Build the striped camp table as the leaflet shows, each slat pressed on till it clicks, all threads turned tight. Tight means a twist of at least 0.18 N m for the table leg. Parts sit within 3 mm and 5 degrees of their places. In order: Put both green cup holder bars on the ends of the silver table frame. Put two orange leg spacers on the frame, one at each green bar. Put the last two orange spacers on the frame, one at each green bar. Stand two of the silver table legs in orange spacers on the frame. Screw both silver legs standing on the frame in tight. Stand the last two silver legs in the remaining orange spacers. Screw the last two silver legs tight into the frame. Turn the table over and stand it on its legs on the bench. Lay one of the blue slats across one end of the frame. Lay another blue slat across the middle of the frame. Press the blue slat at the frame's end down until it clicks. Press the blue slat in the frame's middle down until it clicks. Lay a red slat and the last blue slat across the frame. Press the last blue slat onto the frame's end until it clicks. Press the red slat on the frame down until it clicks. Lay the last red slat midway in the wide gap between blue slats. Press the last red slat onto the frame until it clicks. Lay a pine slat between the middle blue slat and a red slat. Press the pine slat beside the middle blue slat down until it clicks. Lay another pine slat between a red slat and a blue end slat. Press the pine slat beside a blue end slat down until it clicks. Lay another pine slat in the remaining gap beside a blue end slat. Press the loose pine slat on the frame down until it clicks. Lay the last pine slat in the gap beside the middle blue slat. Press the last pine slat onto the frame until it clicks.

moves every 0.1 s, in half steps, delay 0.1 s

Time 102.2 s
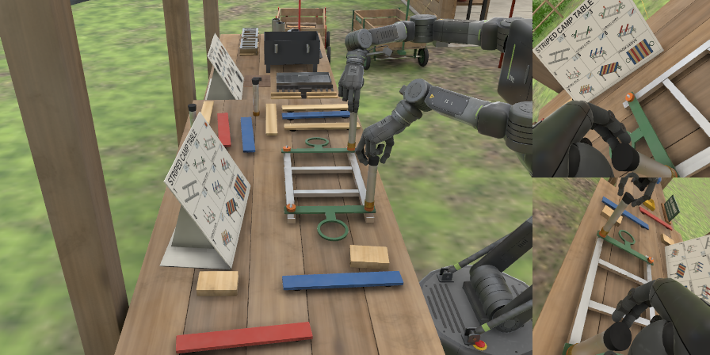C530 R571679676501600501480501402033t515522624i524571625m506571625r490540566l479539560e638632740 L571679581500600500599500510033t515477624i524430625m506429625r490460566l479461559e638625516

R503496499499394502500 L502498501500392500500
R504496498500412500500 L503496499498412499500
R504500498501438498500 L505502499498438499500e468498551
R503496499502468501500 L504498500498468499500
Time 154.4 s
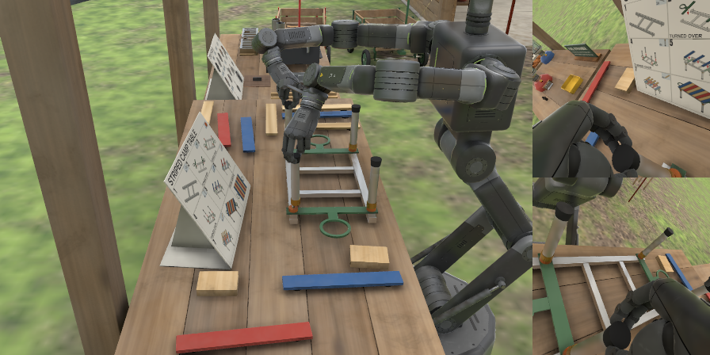C530 R515675675500600500566500424021t514528624i524565625m506565625r490543556l478541550e566629720 L515676580500600500553500584022t515472624i524436625m506436624r490457556l478458551e570606537

hold
hold
R503500502498500499500 L501498503501498503500
R503502502497500498500 L500502504500498504500
R503504502 L501504503500500504500
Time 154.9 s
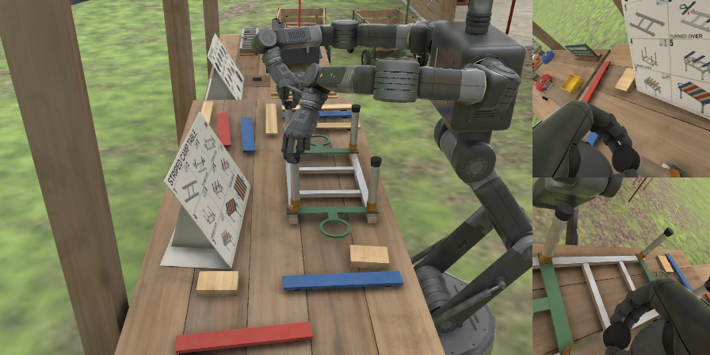C530 R515676675500600500566500424021t514528624i524565625m506565625r490543556l478541550e566629720 L515676580499600500553500585022t515472624i524436625m506436624r490457556l478458551e569606537

R502504501 L502506501
R503506499 L503506499
R503506499 L503506499
R503506499 L503506499
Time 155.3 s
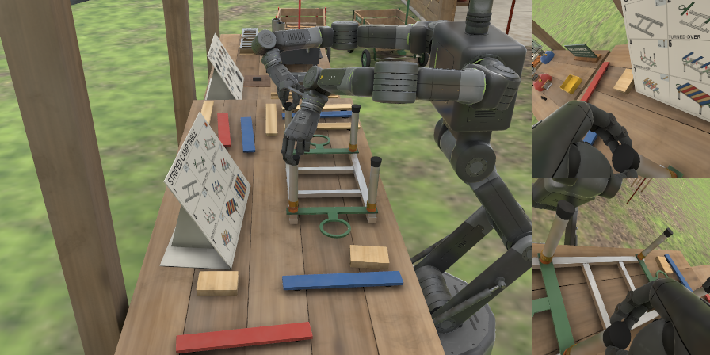C530 R515677676501600498565498424021t514528624i524565625m506565625r490543556l478541550e566630720 L515677581498600500553501585022t515472624i524436625m506436624r490457556l478458551e569607538

R503506499 L503504499
L503502499
hold
hold
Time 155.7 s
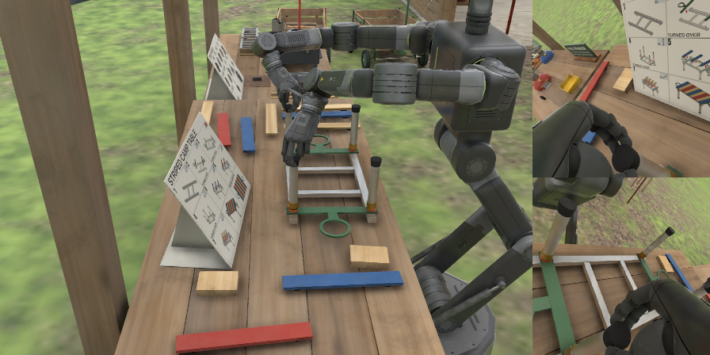C530 R515679676501600499565498424021t514528624i524565625m506565625r490543556l478541550e566631720 L515679581497600500553502585022t515472624i524436625m506436624r490457556l478458551e569607538

R503498499500512500500 L501500498500512500500
R503498499500526500500 L503500499500526500500
R504498500500544500500e524502543 L503500499500544500500
R503498499500560500500 L501500498500560500500e527490458
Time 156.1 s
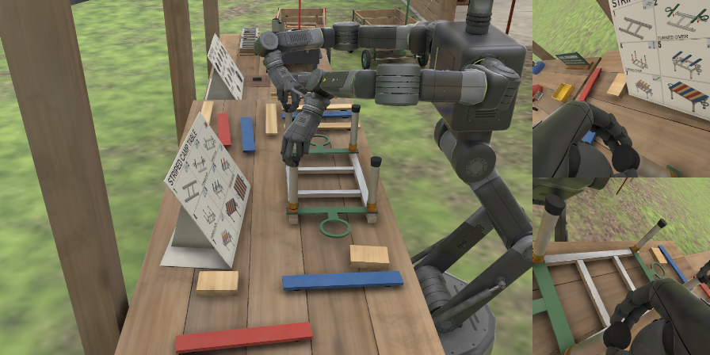C530 R515679676501600499555498416021t513528624i524564625m506565625r490543556l478541550e567632722 L515679581497600500564502577022t515472624i524436625m506436624r490457556l478458551e570607536

R503500499499582502500 L501500498500582500500
R503500502499598502500e563498582 L503500499500598500500
R504500500500602500500t505528490i497483494m500486494 L503500499500602500500
R503500499500600500500 L503500499502600501500e551508439
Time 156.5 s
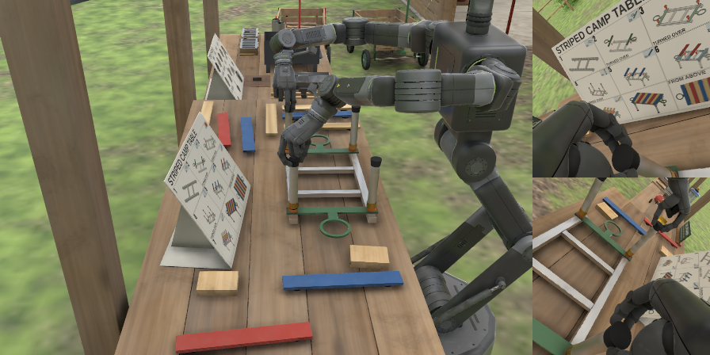C530 R515679676499600499495499400021t513529624i524564625m506565625r490543556l478541550e578632737 L515679581498600501597501526022t515472624i524435625m506436624r490457556l478458551e578606523

R504498500497588501500 L503500499502590501500
R503498502497574501500 L503500499500576500500e525496477
R502500501500566500500 L503500499501568498500
R503500499502562501500t506529490 L503500499501564498500i498518494m499511496
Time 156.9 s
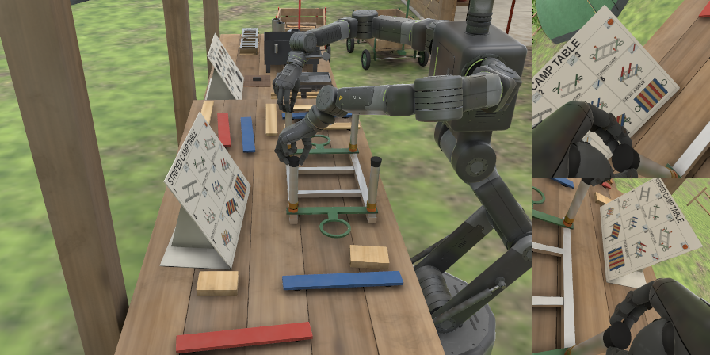C530 R515679676499600498438498422021t513528624i524564625m507565625r490543556l478541550e587628747 L515679581500600501593501464022t515472624i524435625m506436624r490457556l478458551e586607514

R504500500500562500500 L503500499502562501500
R504500500500562500500 L503500499502560501500e499550490
R504500500501562498500 L503500499500560500500e492566493
R503500499501570498500 L503500499500570500500e486576504
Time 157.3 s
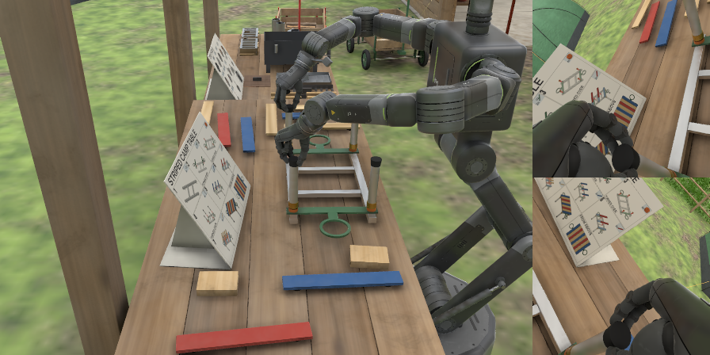C530 R515679676498600499410498457021t514528624i524564625m507565625r490543556l478541550e589626748 L515679581501600503568501427021t515472623i525436625m505436624r490457556l478458551e587612512

R503500499500578500500 L503500499500580500500
R503500499500588500500 L503500499500588500500
R503500499501600498500 L503500499500598500500
R501500498501606498500t506529489e434502423 L503500499500606500500e438516580
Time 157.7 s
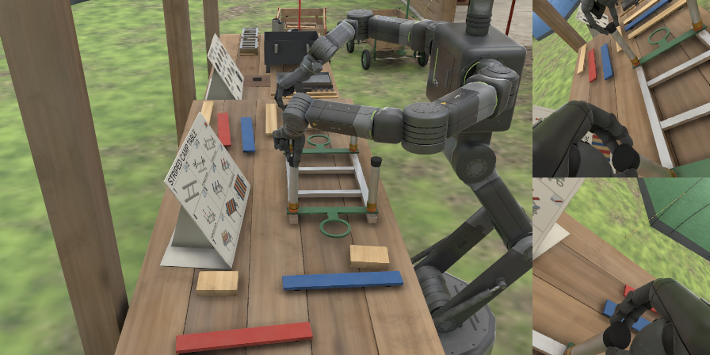C530 R515679676499600499401499516021t514528624i524564625m507565625r490543556l478541550e582627743 L515679581502600502514502401021t515472623i525436625m505436625r490457556l478458551e582625516

R501500498503608499500 L503500499500610500500
R504498498503598499500e444500417 L504500500497598501500
R504498498503578499500e458486432 L504500500497576501500
R504498498503552499500e475478456 L504500500497550501500
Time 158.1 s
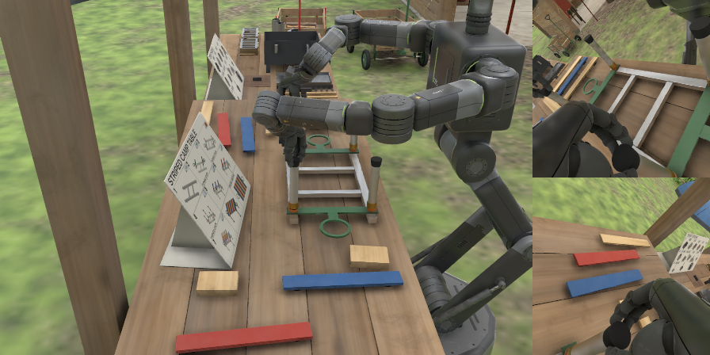C530 R515679675499600501438499579021t514528624i524564625m507565625r490543556l478541550e570628727 L515679581502600501443502418021t515472623i525436625m505436625r490457556l478458551e569627534

R504498498501524498500 L504500498498524499500
L504500498
hold
hold
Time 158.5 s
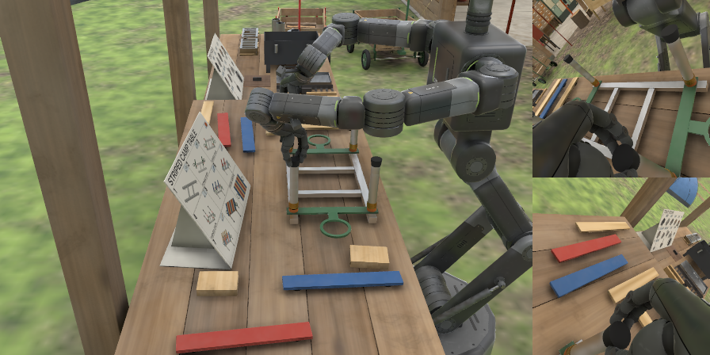C530 R515679675500600501452499588021t515528624i524564625m507565625r490543556l478541550e566625721 L515679581503600500430503428021t515472623i525436625m505436625r490457556l478458551e565627542

L503498499500500500500
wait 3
L503498499500500500500
hold
hold
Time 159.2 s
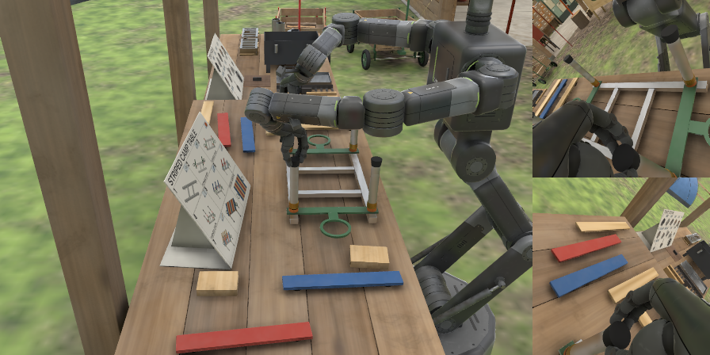C530 R515679675500600501452499588021t515528624i524564625m507565625r490543556l478541550e566625721 L515679581504600500430503428021t515472623i525436625m505436625r490457556l478458551e565627542

hold
R503498499500494500500t505522493i497486495m499489496 L503498499499494502500t502478493i497514495m501508497
R503498499500486500500t502508499i499495499m500496499e503484506 L504500498498486503500t501493498i499505499m500503499
R503498499500474500500t500499500i500501500m500501500e509476517 L504500498498472503500t500501500i500499500m499500500
R503500499500456500500t499499500 L504500498500454504500t501501500m499499500
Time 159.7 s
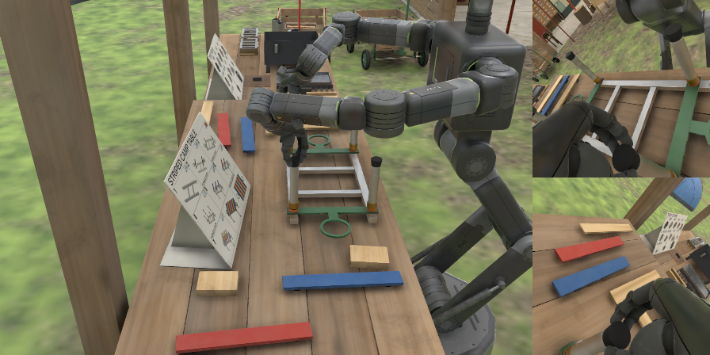C530 R515679675500600501448499585022t516528624i524565625m506565625r490543556l478541550e567623722 L515679581503600500434502425022t514473624i525436626m506435625r490457556l478458551e566627540

R503500499498426499500t499498500i500501500m500502500 L504502498500426504500t501501500i500498500m500498500
R503498499498404499500t499498500i500502500m500502500 L504500498501402503500t501501500i500498500m500498500e558496407
R503496502498394499500t499495500i500504500m500505500r500499501l500499501 L503496499501392503500t501504500i500494500m500496500r500501501l500501501
R503496502498394499500t500497500r500499502l500499503 L504494500500394504500t500503501i499495500m501495500r500500503l500500503e561476426
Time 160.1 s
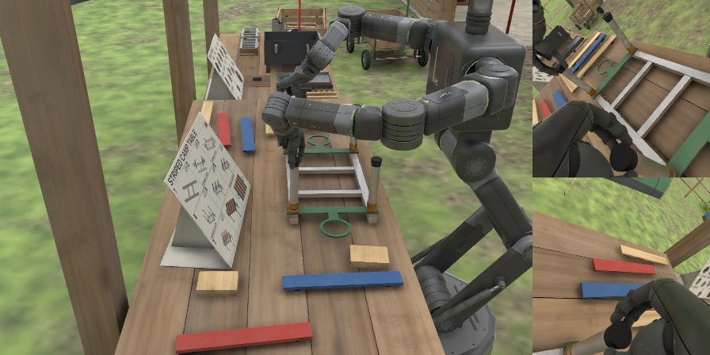C530 R515679675500600501413500549027t515525625i524568626m506568626r490543556l478541550e574621733 L515680580501600499479499402027t515475624i525433626m505433625r490457556l478458551e575627524

R502498501499406502500r500498506l501498506 L503496502501406503500i499497500r500501504l500501504e549466447
R499498502499420502500i499501500m500500499r500499504 L501498503501418503500m501499500r500503505l501503504
R499500502498426499500m500499500r500498506 L502500501502426501500i500501500r500502506l501502505
R499496502498430499500r500499505l500500502e521496516 L502496501502430501500r500500503e517462491
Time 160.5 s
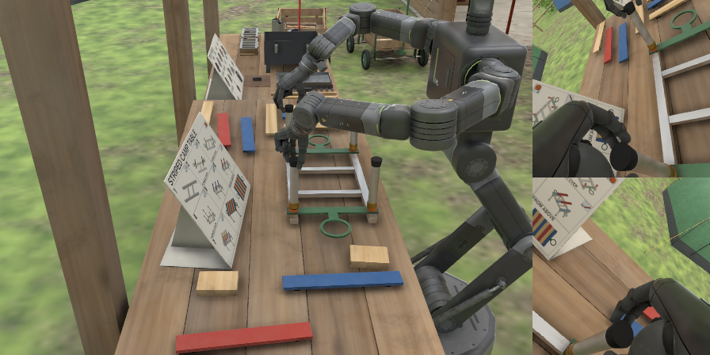C530 R516679675500600501402501480034t515522625i524571626m506572625r490541561l479539556e585622745 L515680580500600498548499413034t515478625i524428626m506428625r490458560l478460555e586620512

R501498503500432500500l500500502 L503498499502430501500r500500502
R502498501499432502500 L502496501502432501500r500500502l500500502e498462508
R502500501499430502500r500500501l500500502 L503500499500430500500
R502498501500426500500e483510486 L502496501500426500500
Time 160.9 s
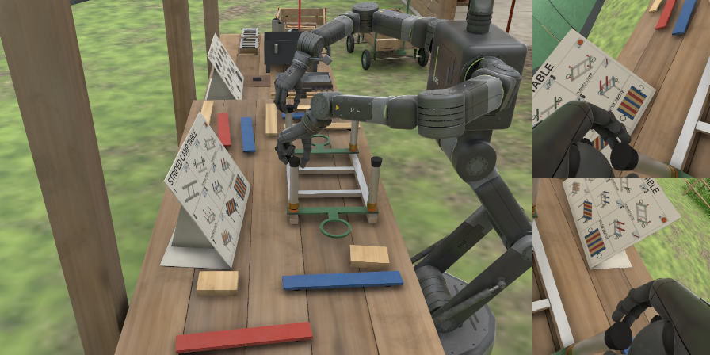C530 R516679675500600500425501434034t515522625i523571626m506571625r490540565l478539558e587622747 L515680580500600499585500448034t515478625i524429626m506429625r490459564l478461559e588613511

R503498499500422500500 L500496500501422503500
R501498498500414500500 L500498500501414503500r500501501
R503500499500404500500e452520452 L500500500502404501500
R503498499500398500500 L500498500502398501500e445496568
